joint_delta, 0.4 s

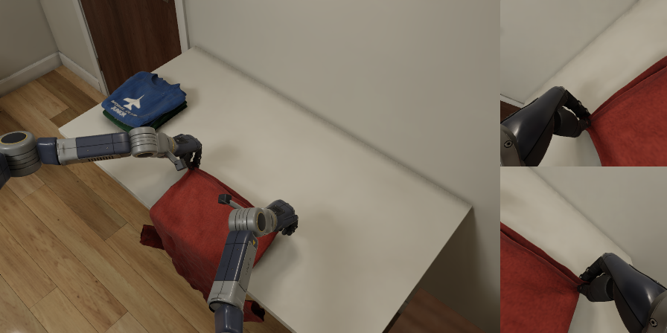R joints 27 69 -78 59 42 -52 37, 706 -165 853, 11 1 -99, 99 4 11, 0, tips 14 43 124, 22 52 126, 5 52 126, -12 47 122, -27 48 109. L joints 27 72 -84 60 43 -52 44, 701 158 853, 11 0 -99, -99 1 -11, 0, tips 15 -40 124, 22 -51 126, 7 -50 127, -13 -47 122, -27 -49 109. Torso joints 535. Base. Camera 173 -561 1897, 47 43 -77, 68 -73 0

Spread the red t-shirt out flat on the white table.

R501500500501500499500500t506535481i497477489m500489494r500500500l500500500 L500501500500500499500500t505465481i497521490m498513493r500499500l500499500 B574502501
